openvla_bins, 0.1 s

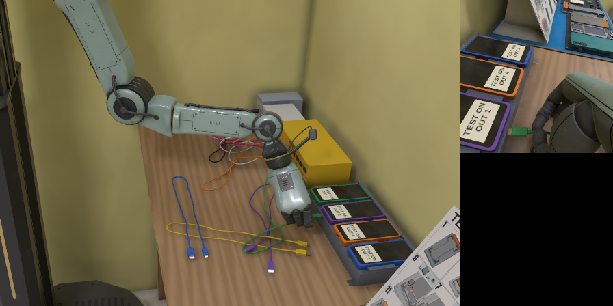R 197 168 1339, 34 67 66, 7 69 -73, 0, tips 18 49 128, 25 63 132, 8 54 75, -13 52 67. Base. Camera 830, 5 -87 -49

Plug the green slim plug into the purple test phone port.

128 128 128 135 134 130 0 128 127 128 128 128 128 128 128 128 128 128 128 128 128 128
